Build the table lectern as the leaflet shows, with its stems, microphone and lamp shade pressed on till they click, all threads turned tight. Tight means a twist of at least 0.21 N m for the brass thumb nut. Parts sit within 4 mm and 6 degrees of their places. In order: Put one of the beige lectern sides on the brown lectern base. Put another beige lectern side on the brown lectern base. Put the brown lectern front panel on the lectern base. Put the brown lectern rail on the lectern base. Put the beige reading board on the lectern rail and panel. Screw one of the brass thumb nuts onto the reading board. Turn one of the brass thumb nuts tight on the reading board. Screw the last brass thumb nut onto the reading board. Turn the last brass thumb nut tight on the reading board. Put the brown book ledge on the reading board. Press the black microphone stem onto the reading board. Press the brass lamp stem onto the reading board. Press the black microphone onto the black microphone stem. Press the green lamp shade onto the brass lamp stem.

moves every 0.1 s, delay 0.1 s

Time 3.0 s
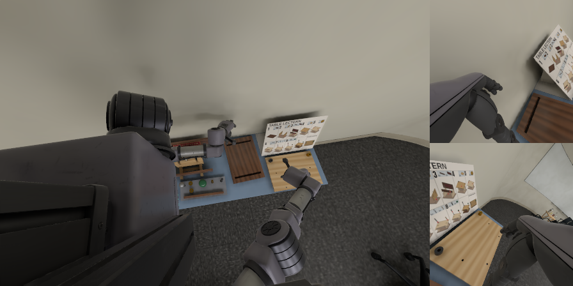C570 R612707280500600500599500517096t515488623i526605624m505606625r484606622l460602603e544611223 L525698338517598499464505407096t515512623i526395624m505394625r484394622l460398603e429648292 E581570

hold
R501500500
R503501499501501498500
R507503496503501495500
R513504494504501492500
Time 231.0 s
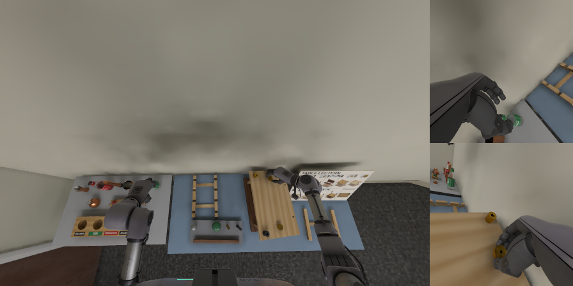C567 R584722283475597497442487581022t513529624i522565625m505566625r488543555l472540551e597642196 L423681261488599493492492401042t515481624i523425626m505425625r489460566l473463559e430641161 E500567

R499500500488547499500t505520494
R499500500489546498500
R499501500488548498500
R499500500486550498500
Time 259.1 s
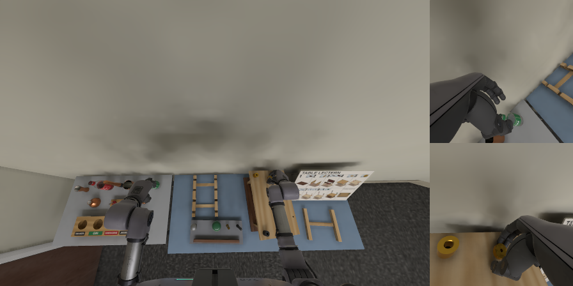C567 R583722283474597497541513590039t515521624i523576625m505574625r489541560l473538555e572650184 L423681261488599493492492401042t515481624i523425626m505425625r489460566l473463559e430641161 E500567

R501499500514451501500r500499505l500499504
R501499501513452502500r500500504l500500503
R502500501512453502500
R501500501513451502500r500500501l500500501
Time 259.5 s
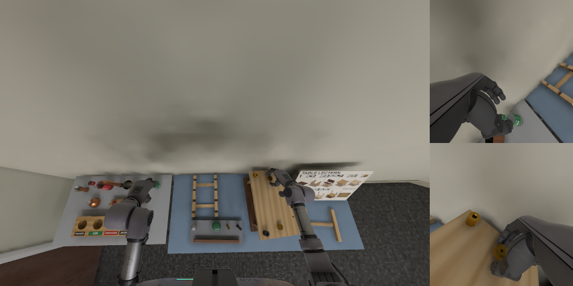C567 R583722282475597498480497598039t515520624i523574625m505574625r489540565l473538559e587646185 L423681261488599493492492401042t515481624i523425626m505425625r489460566l473463559e430641161 E500567

R500499500513451502500r500500501
R500499500513448502500
R500499501514446502500
R500499502513448502500
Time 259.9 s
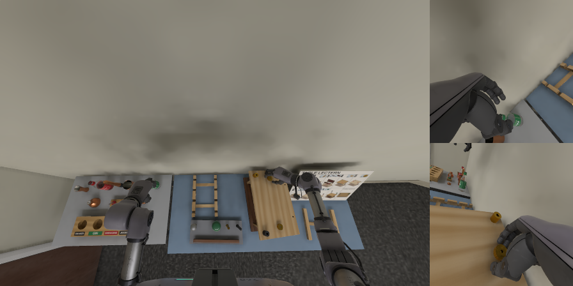C567 R584722283476597499415479549039t515520624i523574625m505574625r489540566l473538559e597642207 L423681261488599493492492401042t515481624i523425626m505425625r489460566l473463559e431641161 E500567

R500498501508465502500
hold
R500500498
hold
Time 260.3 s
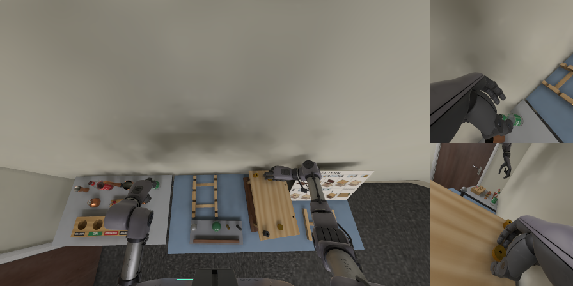C567 R584722283474597498405475519039t515520624i523574625m505574625r489540566l473538559e595642217 L423681261488599493492492401042t515481624i523425626m505425625r489460566l473463559e431641160 E500567

hold
hold
R500501500500502500500t500503500i500496500m500497500
R500501500499504500500t500504500i500495500m500495500
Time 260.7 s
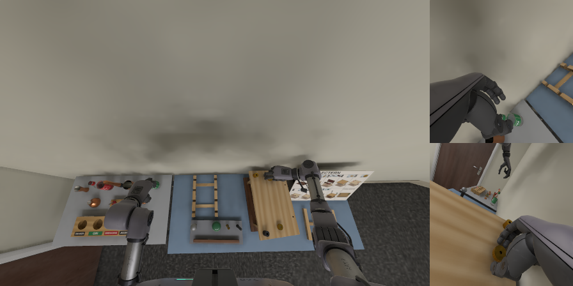C567 R584722283474597498405475520039t515520624i523574625m505574625r489540566l473538559e595642217 L423681261488599493492492401042t515481624i523425626m505425625r489460566l473463559e431641161 E500567

R500500499499504500500t500504500i500495500m500495500
R500500500499504500500t500504500i500495500m500495500
R500500500499505500500t500503500i500495500m500495500
R500500500498505500500t500503500i499495500m500495500
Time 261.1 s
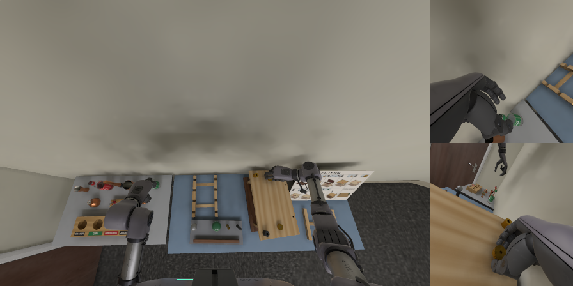C567 R584722283474597498407476526028t515525624i522568625m505568625r489540566l473538559e595642215 L423681261488599493492492401042t515481624i523425626m505425625r489460566l473463559e430641161 E500567

R500500500498505500500t500499500i499495500m500495500
R500500500498508500500t500502499i500498499m500498499
R501500499495518499500t501510498i500496498m500496498r500500498l500500499
R501501499492530499500t501517496i500494498m500495497r500500497l500500497
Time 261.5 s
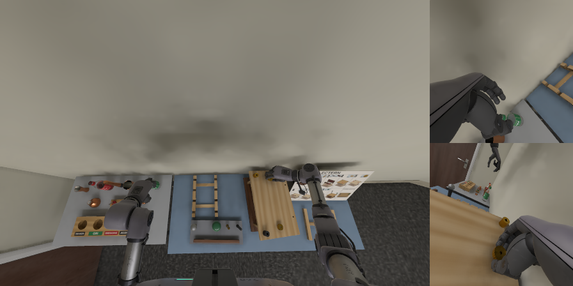C567 R583722283474597498410477537025t515525624i522565625m505565626r489540566l473538559e596642213 L423681261488599493492492401042t515481624i523425626m505425625r489460566l473463559e431641161 E500567

R500500499490540499500t502517496i499492498m500492497
R500500499488547499500t502517495i499490497m500491496r500500497
R500501499488549499500i499489497m500490496r500500497l500500498
R500500499488548499500l500500498
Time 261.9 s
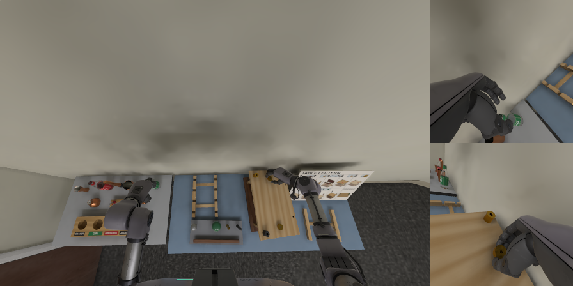C567 R583722283474597497448489584022t515529624i522565625m505566625r489540562l473538556e597642196 L423681261488599493492492401042t515481624i523425626m505425625r489460566l473463559e430641161 E500567

R500500499488548498500r500500497l500500498
R500500499488549498500l500501498
R499500499487550498500
R499500499487550498500r500501497l500501498
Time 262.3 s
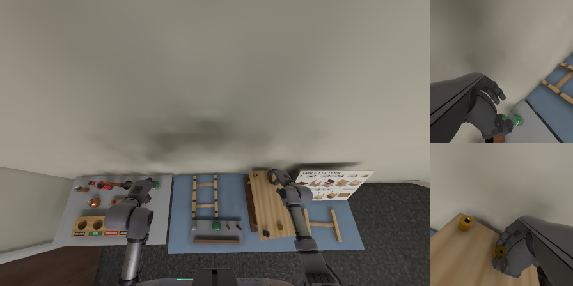C567 R583722283474596498515506599022t515529624i522565625m505566625r489540559l473538554e583647184 L423681261488599493492492401042t515481624i523425626m505425625r489460566l473463559e431641161 E500567

R499500499486550498500
R500500499486550498500
R500501499486550498500r500501499l500501499
R499500499486549498500
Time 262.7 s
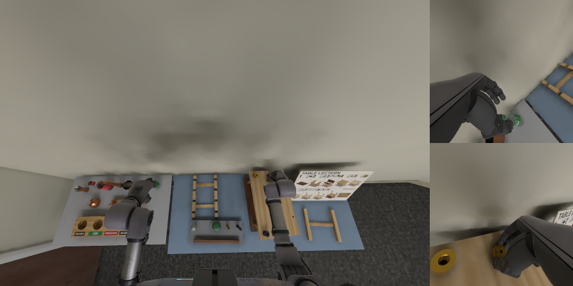C567 R583722283473596499577522560022t515529624i522566626m505566625r488541557l473539552e565652188 L423681261488599493492492401042t515481624i523425626m505425625r489460566l473463559e431641161 E500567

R499500499490534498500
R499500498495515499500
Rt502514496r500501499l500501499
hold
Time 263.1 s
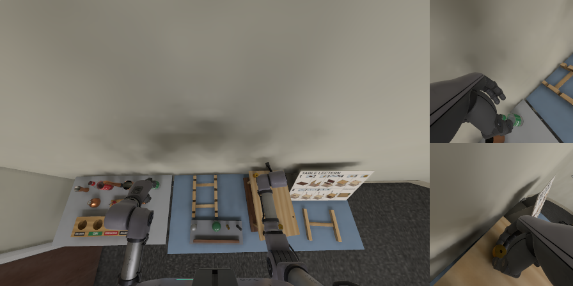C567 R583722283474597499594525524022t515529624i522566626m505566625r488542556l472540551e557653198 L423681261488599493492492401042t515481624i523425626m505425625r489460566l473463559e431641160 E500567

Rt501513496i499490497m500491497r500501500
R499500498500498500500t500506499i500496499m500496499r500500501
R499500497500496500500t499500500i500501500m500501500r500499501l500499501
R499500497501494500500t500499500
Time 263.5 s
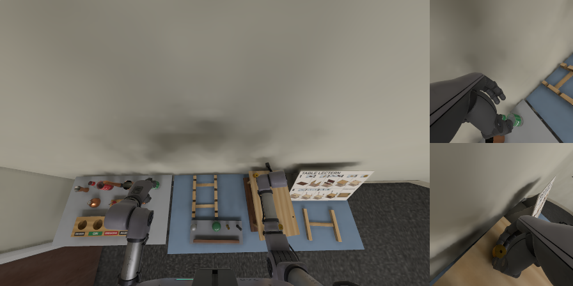C567 R583722283474597499593525525023t516528624i522566626m505566625r488543556l472541551e557653198 L423681261488599493492492401042t515481624i523425626m505425625r489460566l473463559e430641161 E500567

R499500497501493500500
R500500497502489500500t500499500i500500499m500500499
R500500499504483501500t500497500i500501500m500502500
R500500499507474501500t500494500i501506500m500506500r500499502l500499501
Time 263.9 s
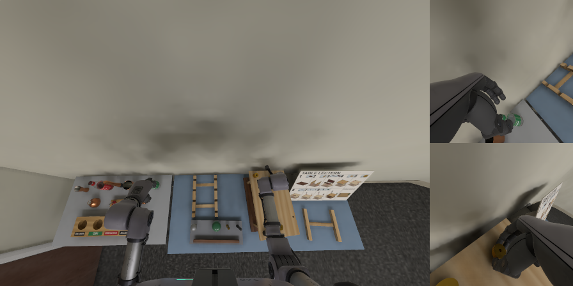C567 R583722282474597498587524542027t515527624i523570626m505568625r488542556l472540552e559653193 L423681261488599493492492401042t515481624i523425626m505425625r489460566l473463559e430641161 E500567

R500500499509465501500t500494500i501506500m500507500r500499505l500499504
R500501499512455501500m500505500r500498506l500498505
R501500499514448501500t500497501i500501500m500501500r500499506l500499505
R501500499515447501500i500499500r500499505l500499504
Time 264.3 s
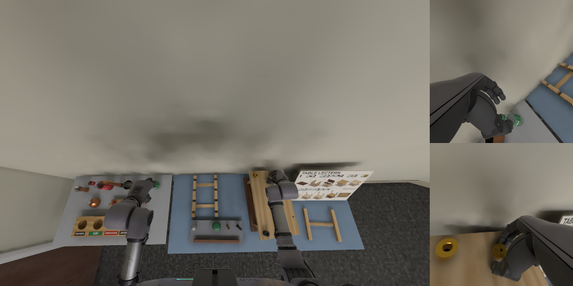C567 R583722282474597498554516583039t515521624i523575626m505575625r489540562l473538556e567651186 L423681261488599493492492401042t515481624i523425626m505425625r489460566l473463559e430641161 E500567

R501500500514450502500
R501500500513452502500r500500502l500500502
R500500500512453501500i500499500
R500500500512452502500
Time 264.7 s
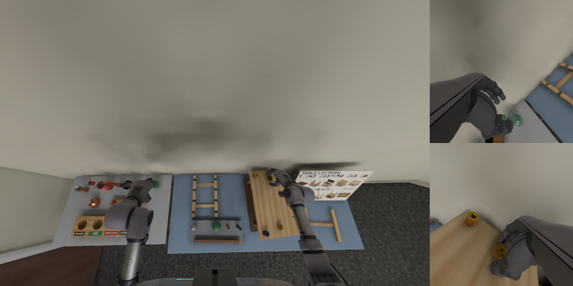C567 R583722282475597498484498599040t515520625i523574626m505574625r489540566l473537559e586646185 L423681261488599493492492401042t515481624i523425626m505425625r489460566l473463559e430641161 E500567

R500500500513451502500
R500500500513449502500
R500500501514446502500
R500499501514445502500
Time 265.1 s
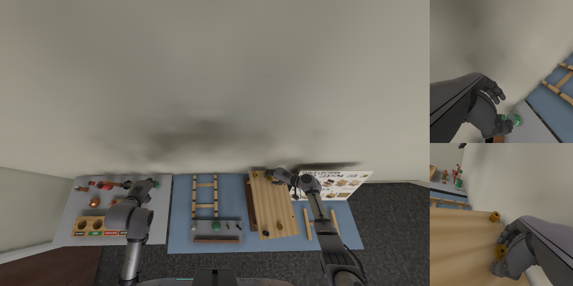C567 R584722282476597498423482561039t515520625i523574626m505574625r489540566l473538560e597642199 L423681261488599493492492401042t515481624i523425626m505425625r489460566l473463559e430641161 E500567

R499499500509462502500
R498499500503483502500
hold
R500500500499499500500
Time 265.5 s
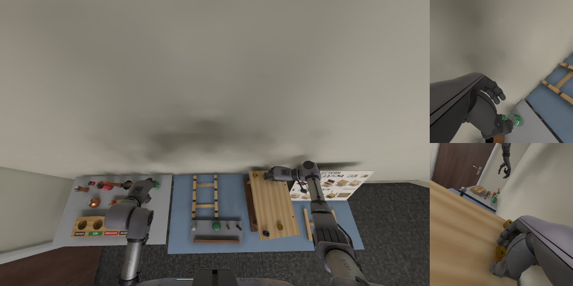C567 R583722282474596498405475520039t515520625i523574626m505574625r489540566l473538560e595642216 L423681261488599493492492401042t515481624i523425626m505425625r489460566l473463559e431641160 E500567

hold
Rt500502500i500498500m500499500
R500500499500502500500t500506500i500495500m500496500
R500500500499504500500i499494500m500495500
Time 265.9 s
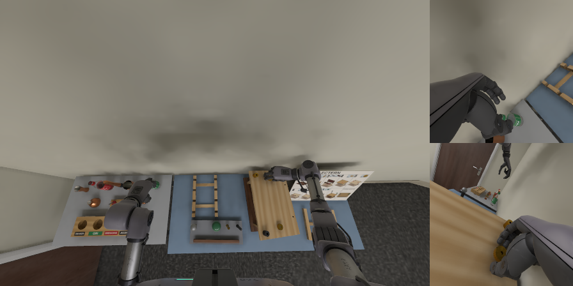C567 R583722283474597498405475520038t515521625i523573626m505573625r489540566l473538560e595642217 L423681261488599493492492401042t515481624i523425626m505425625r489460566l473463559e431641161 E500567

R501500500499504499500t500506500i499494500m500495500
R500500500499504499500t500506500i499494500m500495500
R500500500499505500500t500505500i499494500m500495500
R500500500499505500500t500501500i499494500m500499500
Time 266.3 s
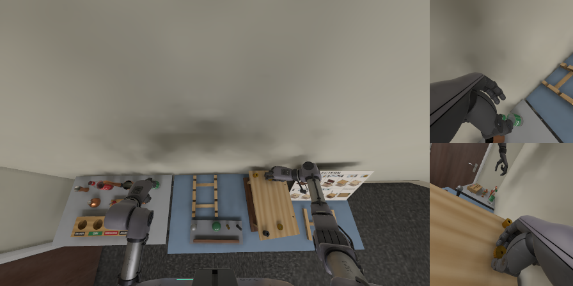C567 R583722283474597498407476527025t515527625i522565626m505567626r489540566l473538560e596642214 L423681261488599493492492401042t515481624i523425626m505425625r489460566l473463559e430641161 E500567

R500500500499505500500t500507498i500497499m500497499
R500501499498507500500t501515495i500494497m500494497r500500498l500500498
R500501499495516500500t502518494i499493497m500492497r500500497
R500500500493527500500t503515496l500500497
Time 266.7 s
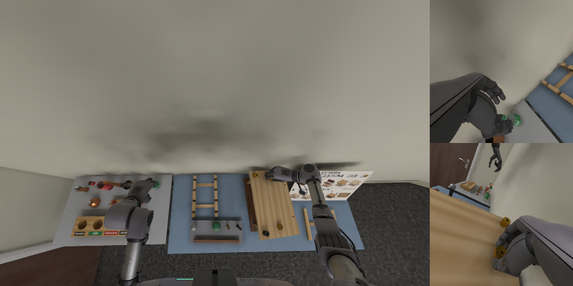C567 R583722282474597498411478541023t514529624i522564625m505567625r489540564l473538558e597642210 L423681261488599493492492401042t515481624i523425626m505425625r489460566l473463559e430641161 E500567

R500500499490538499500r500500497
R500500499488546498500t503516495i499491497r500500497l500500498
R500501499487549498500t502518495i499490497m500491497l500500498
R500501498488548499500t502519494i499489497m500490496r500500497l500500498
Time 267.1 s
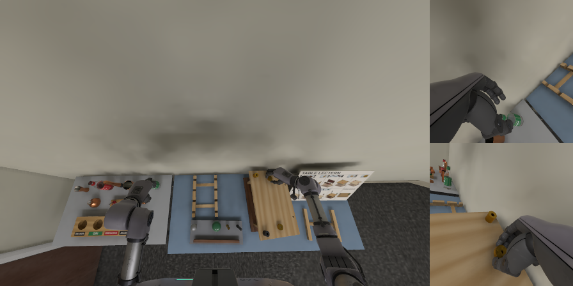C567 R583722282474597497453490588022t515529624i522565625m505567625r489540561l473538556e595643192 L423681261488599493492492401042t515481624i523425626m505425625r489460566l473463559e430641161 E500567

R501500499489547499500i499488497l500500498
R501500499488548498500m500489496r500501497l500501498
R500501499487549498500l500501498
R501501498486550498500
